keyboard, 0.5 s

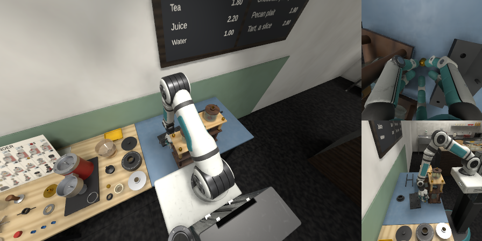R -59 916 459, 10 98 -18, 21 16 96, 32, tips 0 -24 146, 23 -7 147, 14 20 146, -14 19 147, -23 -7 146. Base. Head -25 52. Camera 972, 0 79 62, 100 0 0

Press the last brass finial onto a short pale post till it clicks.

> d2 f34 s4
